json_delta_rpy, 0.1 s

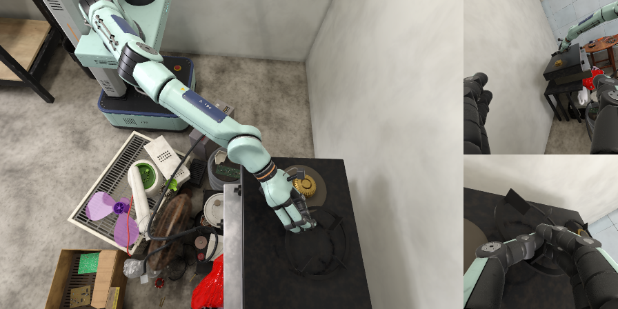R 765 -906 821, 67 -57 -47, -32 -80 50, 0, tips 0 -6 174, 15 2 175, -15 7 177. L 557 37 1011, 39 -92 -7, -86 -34 -38, 152, tips 0 92 177, 15 -91 178, -15 -91 178. Camera 533 -1012 1481, 2 41 -91, 100 5 5

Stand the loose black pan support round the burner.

{"right": {"position": {"x": 0.6, "y": 0.4, "z": 3.0}}}
